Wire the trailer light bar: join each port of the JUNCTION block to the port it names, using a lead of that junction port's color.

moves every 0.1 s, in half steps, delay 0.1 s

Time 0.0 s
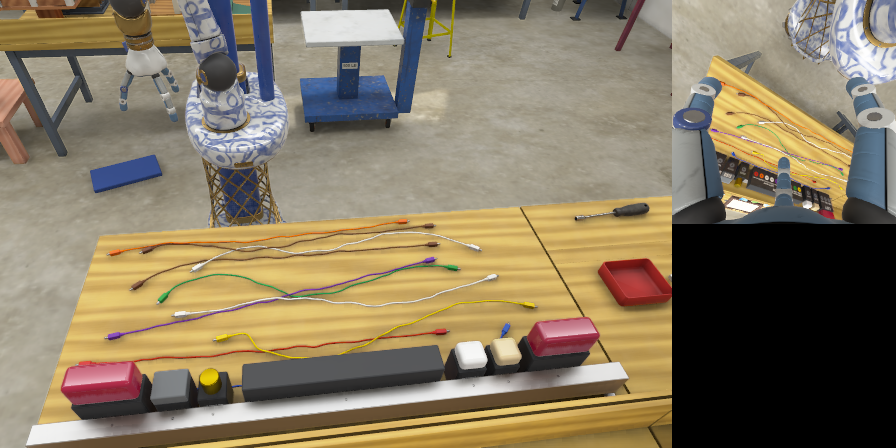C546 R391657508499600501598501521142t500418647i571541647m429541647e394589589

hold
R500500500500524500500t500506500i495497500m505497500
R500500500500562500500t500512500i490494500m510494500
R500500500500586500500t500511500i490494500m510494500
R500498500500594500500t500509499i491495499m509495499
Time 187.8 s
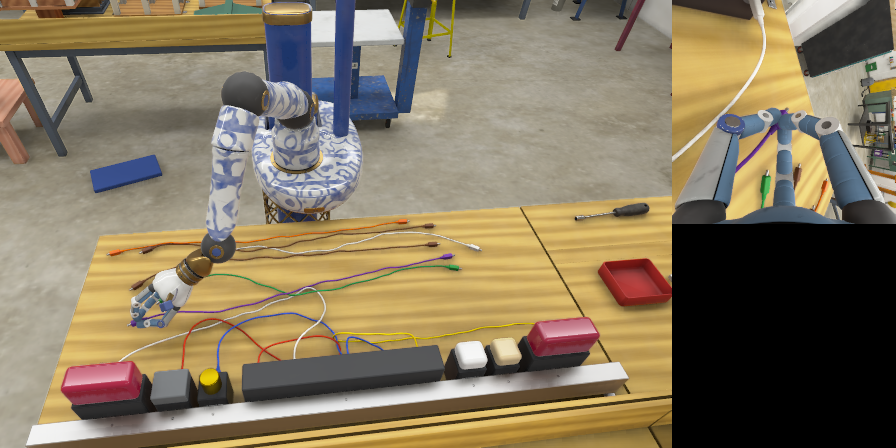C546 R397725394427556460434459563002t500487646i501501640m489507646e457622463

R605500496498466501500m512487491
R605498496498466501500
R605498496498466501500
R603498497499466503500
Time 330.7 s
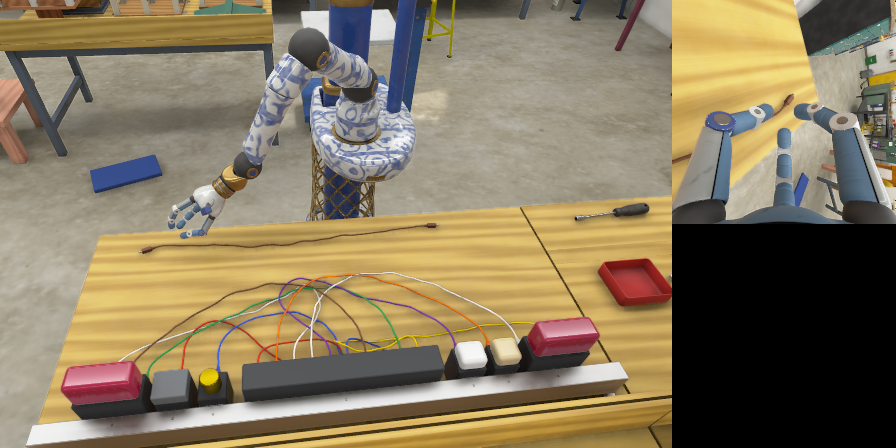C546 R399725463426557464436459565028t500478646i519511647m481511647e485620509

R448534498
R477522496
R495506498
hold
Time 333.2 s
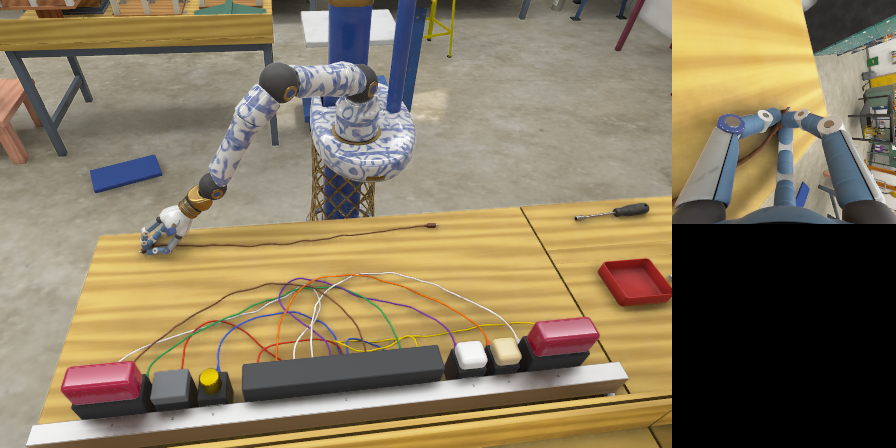C546 R377740459427558463435459565005t500487646i504503642m489508646e468640508

R502468499t500502499i504502503m501495499
Ri503502502
R500498500
hold
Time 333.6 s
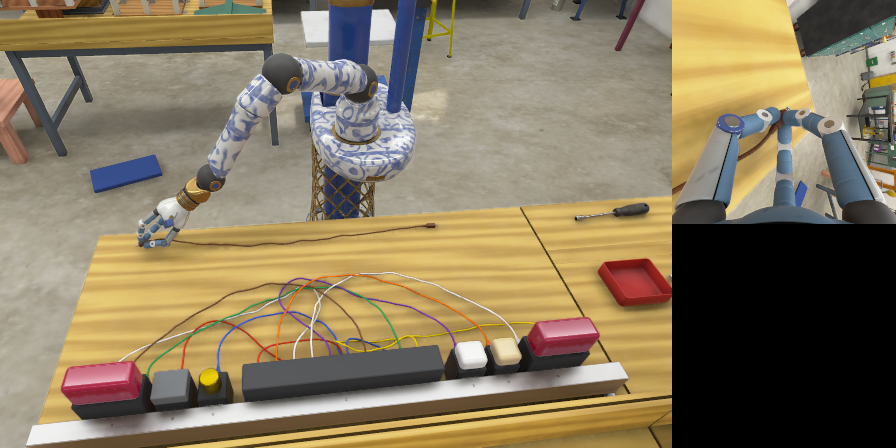C546 R377733459427558463435459565008t500486646i507504644m488508647e470635509

R502496499t500504498i499499499m504494497
R515480499t500505498i497498499m506493497
R533464497m506493496
R560466483t500506498i498499499
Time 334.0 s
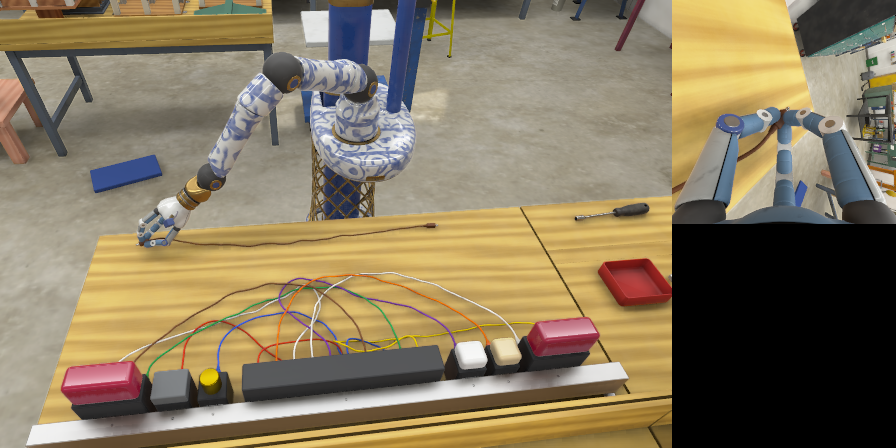C546 R379730459427557463435459564006t500486646i506503644m489507647e473631509

R582478468t500507497i498499499m506493496
R594488460t500508496i497498498m507492495
R596494459t500509496i496498498m509491494
R593496458t500510495i495497496m510489492e588494462
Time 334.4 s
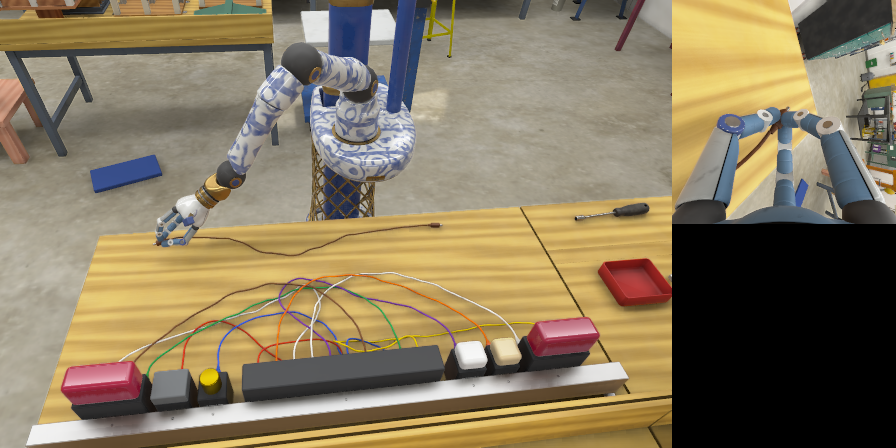C546 R395726453427557463435459564004t500487646i504502643m489508646e485626504

R593496458500500500500t500511495i494497496m512488492e586498467
R593496458500492500500t500509495i496498497m510489492e569490484
R594496460498484501500t500508496i498499499m508490494
R593498462498480501500
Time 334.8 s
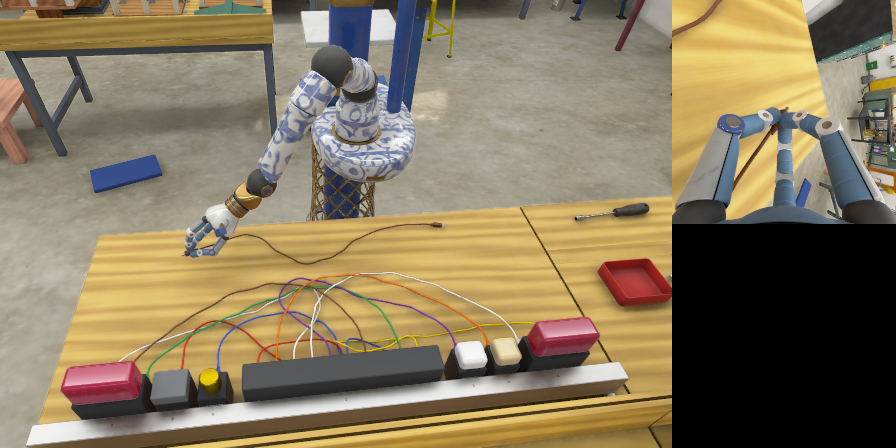C546 R415724444428557461434459563003t500487646i503502642m489507646e502624498

R592496460498476501500
R592496460498474501500
R590496461498472501500i498498498m509489493
R592496460498472501500i499499499m508489494
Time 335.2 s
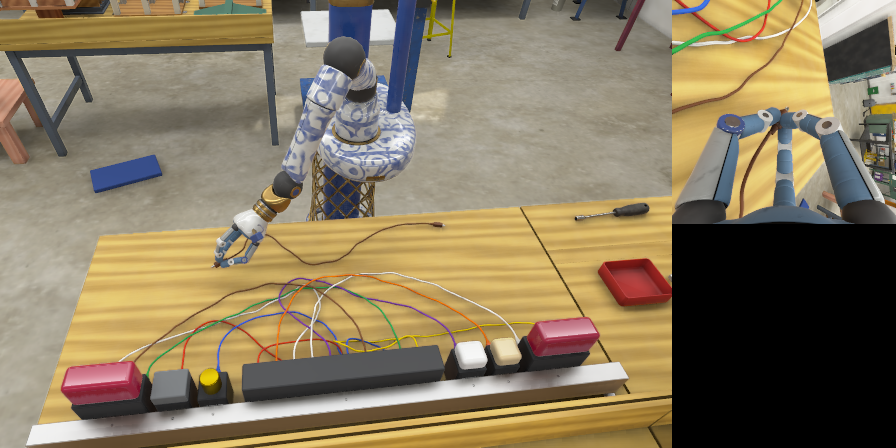C546 R436724435435556448424459551003t500487646i503502642m489507646e508620500

R592494460498474501500t500509496i498498499m509489494
R590494461498474501500t500508496i498499499m508489494
R592496460498472501500
R590496461498472501500t500509495i498498498m509489493
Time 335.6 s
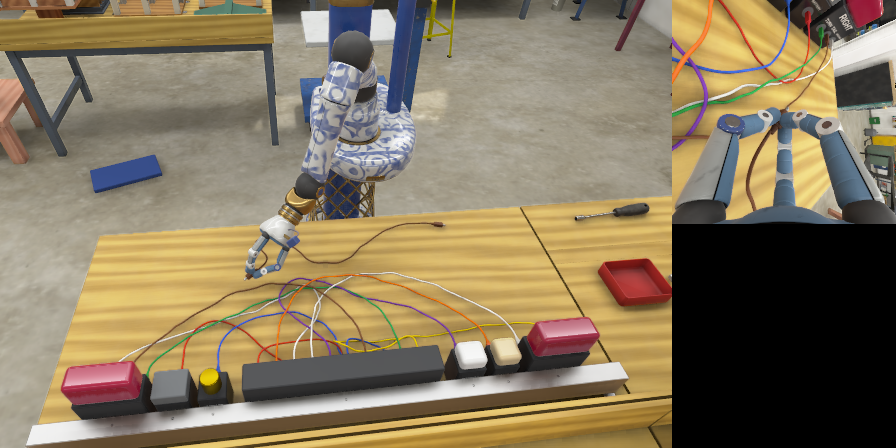C546 R457723426447555435416459535003t500487646i503502642m489507646e512617501

R592496460498474501500t500508496i499499499m508489494
R592494460496474501500
R590494461496472501500
R590496461498472501500t500509496
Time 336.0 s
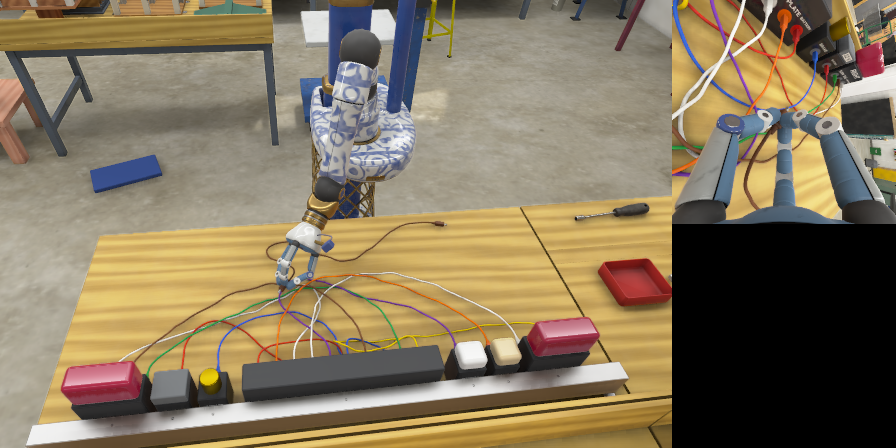C546 R477721417460553425411459518004t500487646i503502642m489507646e517617501

R589496459498472501500t500510495i497498498m510488492
R591494458498474501500t500509496i499499500m508489494
R590494461498474501500i498498499m509488493e521508494
R589494459498472501500i499499500m508489494
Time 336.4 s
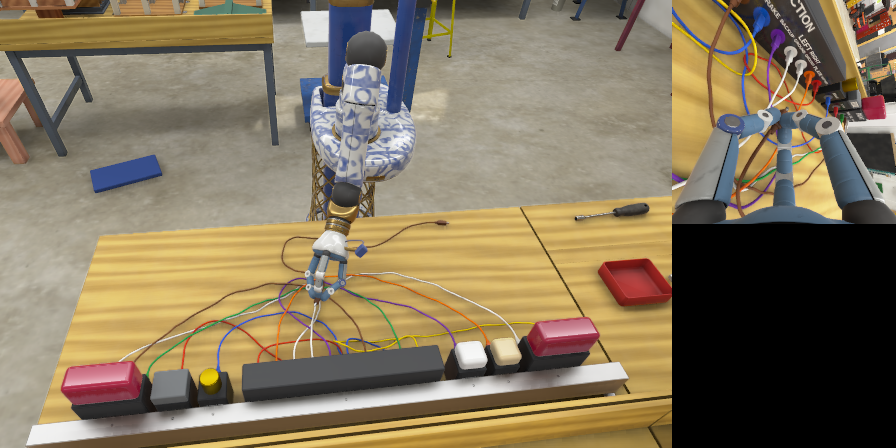C546 R498721407476552418409458500003t500487646i503502642m489507646e520617500

R589496457498472501500i499499499
R587498452498472501500t500510495i498498498m509488493
R583502447496474501500t500511494i496497497m511487491
R567514438496474501500t500513493i494496496m513486490
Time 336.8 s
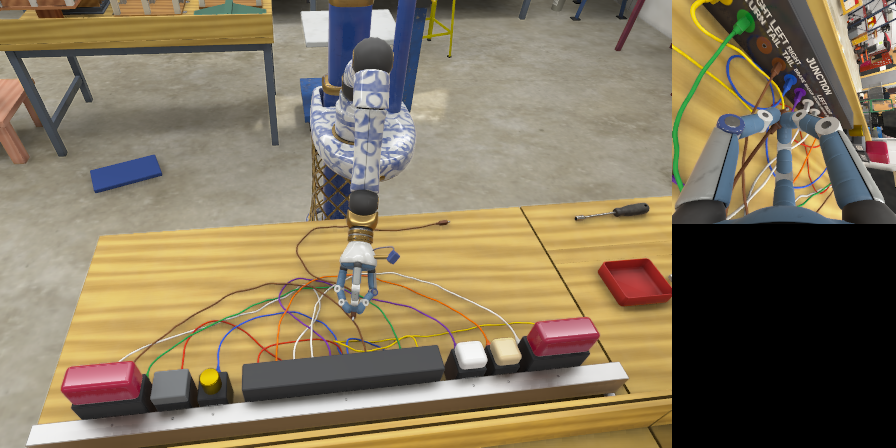C546 R518720397493551414411457482003t500487646i503501642m489507646e523621498

R551528435498474501500i495497496
R529542451498480501500
R511546472498488501500t500512494
R500530489
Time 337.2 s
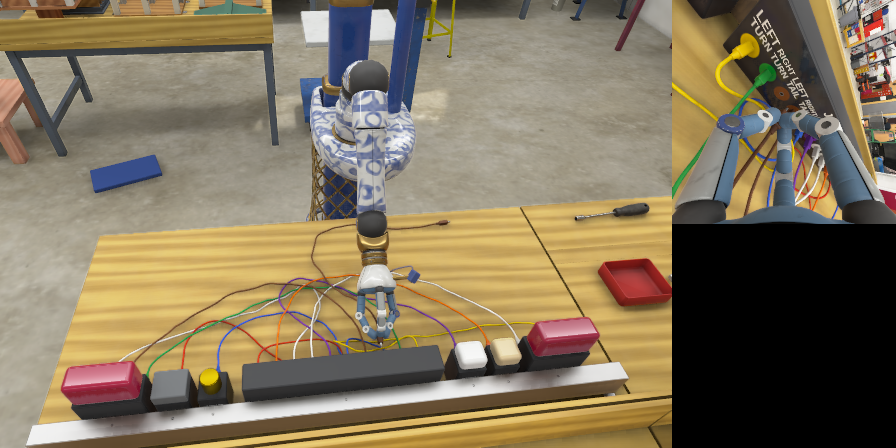C546 R530726385508549413416456468003t500487646i502501641m489507646e521631491

R497510499t500511495i498499499m510487492
Rt500509496i501500501m508489494
hold
hold
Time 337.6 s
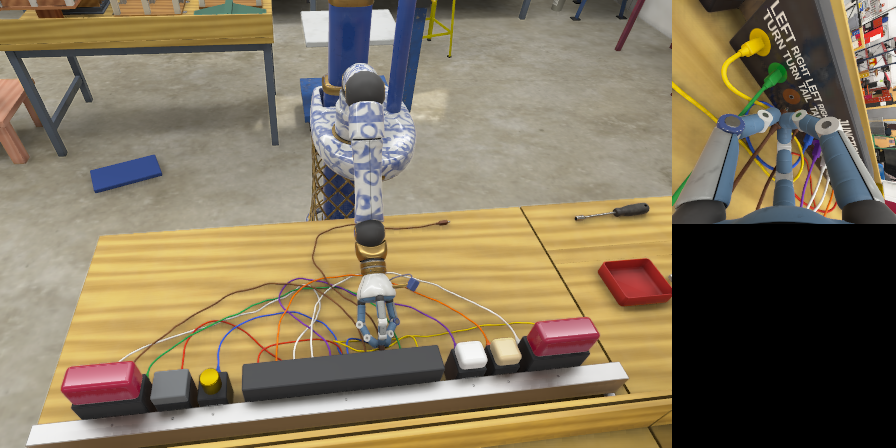C546 R531730383510549413417456466003t500487646i503501642m489507646e520635489

Rt500510495
R504500492504500501500
R506498476511500500500
R509498471511500500500
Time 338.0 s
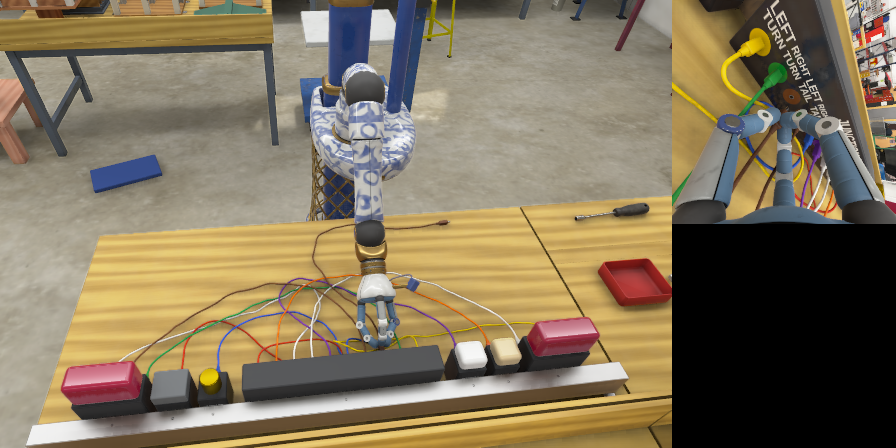C546 R531730383510550414417456465003t500487646i503501642m489507646e520635489

R506498481
R502500489
R500500489
R500500489t500509496i497499498m512493493
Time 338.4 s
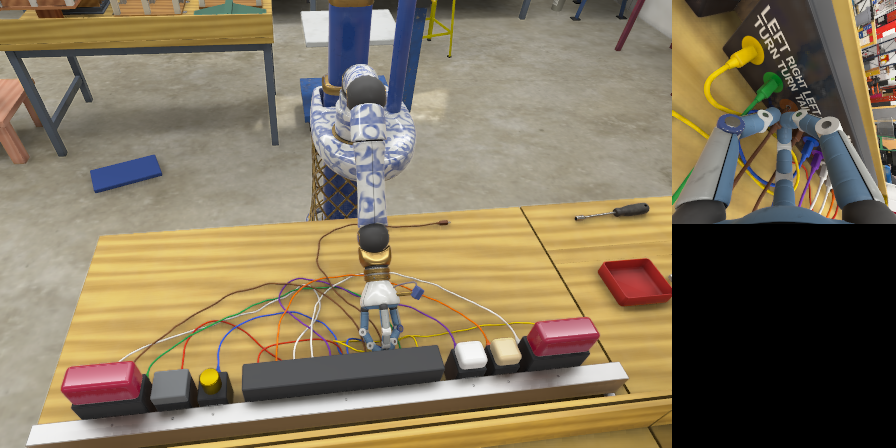C546 R532730378510554416417458463003t500487646i503501642m489507646e520638488

R500500489
R500500489i496498498m512492493
R501500491t500510495i495497497m513491492
Rt500512494i493496496m515490491
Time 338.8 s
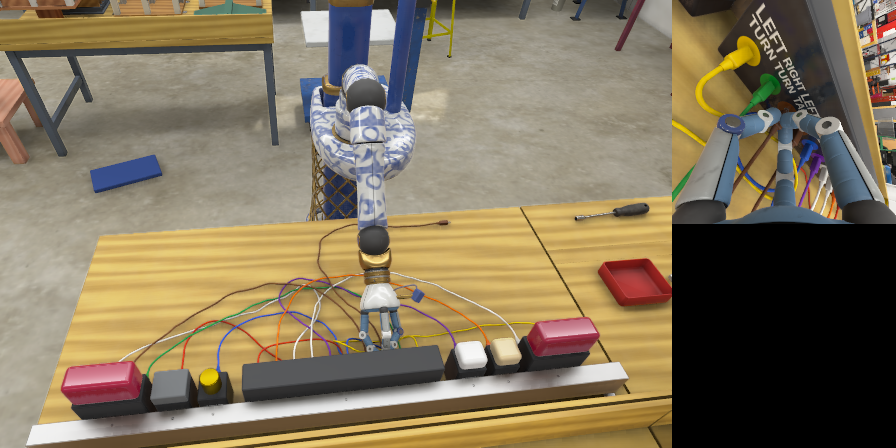C546 R532730377510554416417458463003t500487646i503502642m490508646e520639487

R502502493i493496495m516489490
hold
hold
hold
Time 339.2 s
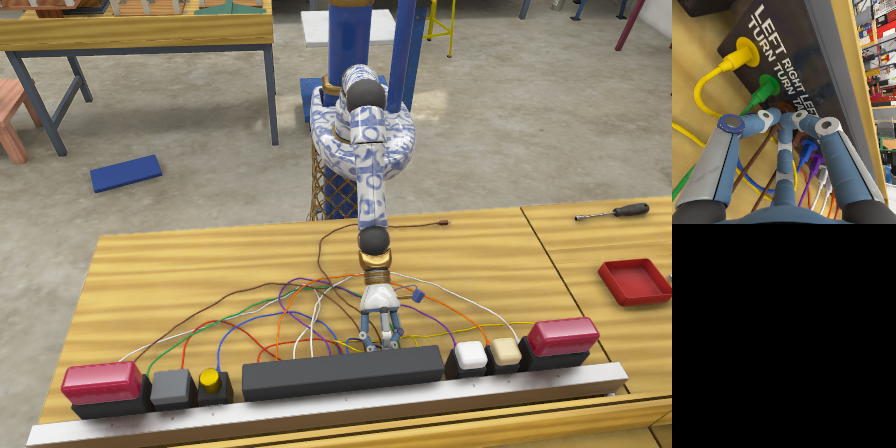C546 R532730376510554416417458463003t500488646i502501642m490508646e520639487

R501502497t500510495i495497497m514490492
R500500500t500504498i502501501m506495496
R500500500t500497500i510506504m498500499
Rt500494501i513507505m495501501
Rt500494501i512507504m494501500
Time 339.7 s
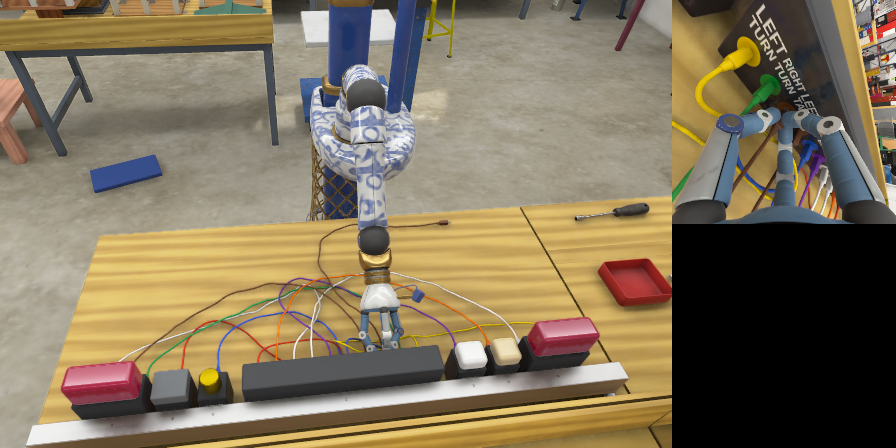C546 R532730377510554416417458463008t500486646i507504644m488509646e520639487

R499500503500498500500t500495501i507504502m495501501
R497506516m496501500
R496510529t500502500i497498500m501499500
R497508522t500505500i495497500m503498500
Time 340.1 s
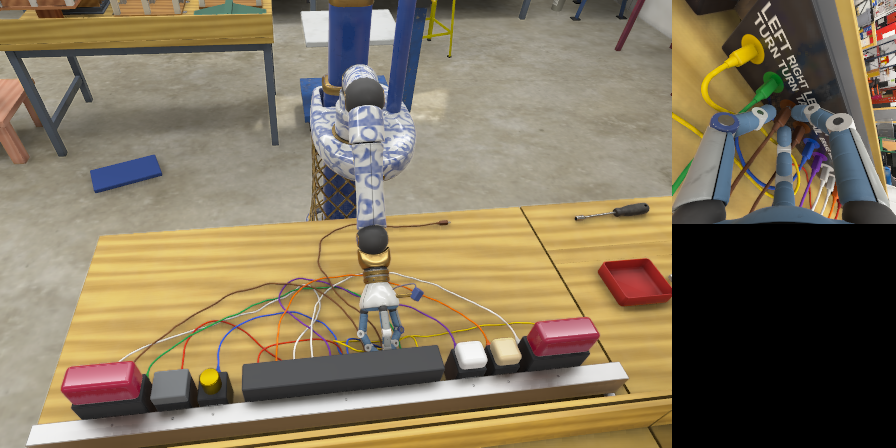C546 R532731379510554416417458463021t500481647i516509647m484509646e519638488

R498502507t500506500
Rt500505500i495497500m504498501
Rt500506500i495497500m504498500
Rt500506500i495497500m504497500
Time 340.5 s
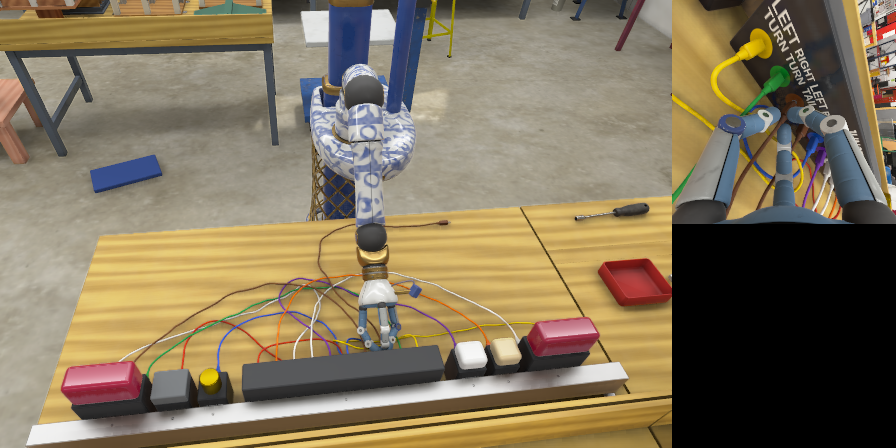C546 R532731381510554416417458463010t500487647i511506647m488507647e519637488

Rt500506500i499499500m505497500
R501498496t500502499i497498498m501499499
R501498491t500514492i483490489m516490490
R502496487t500525484i470482477m529483477
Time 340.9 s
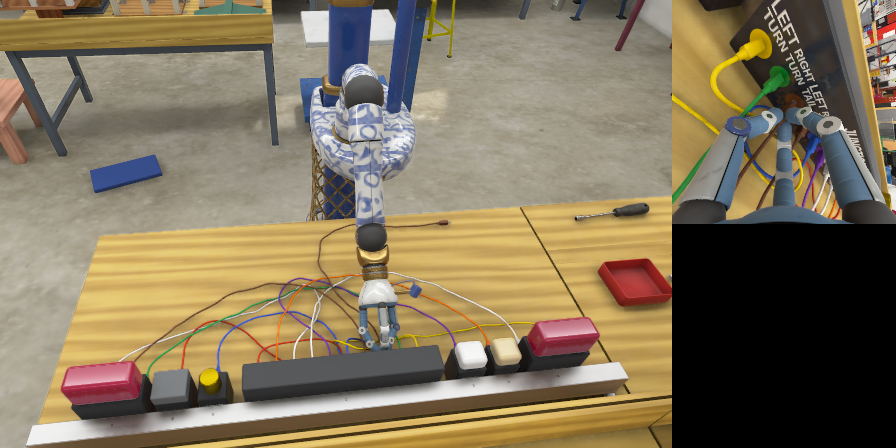C546 R532731380510554416417458463005t500490648i509505647m490506647e519637488

R503496484t500532477i464479465m536479466
R504500482t500531478i465479466
R504504482
Rt500529479
